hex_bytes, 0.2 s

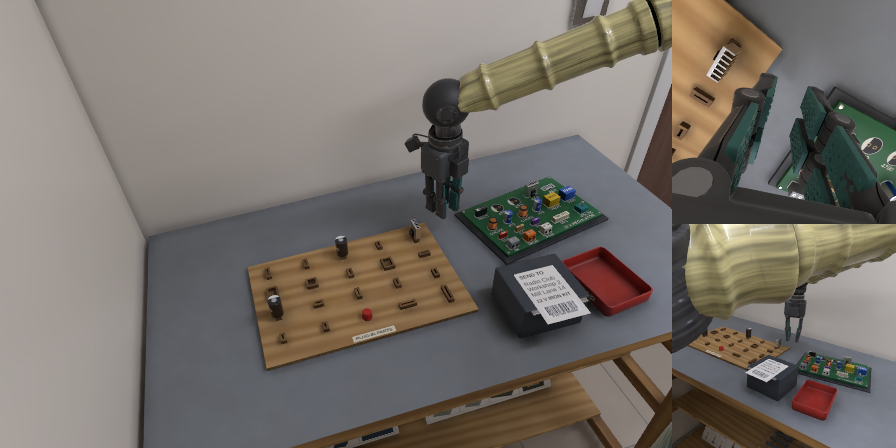R 161 685 834, 1 100 1, 81 -1 59, 24. Base. Camera 766, -6 65 75, 100 9 0

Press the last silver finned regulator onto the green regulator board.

85766480F8107FAA7BC83800800800
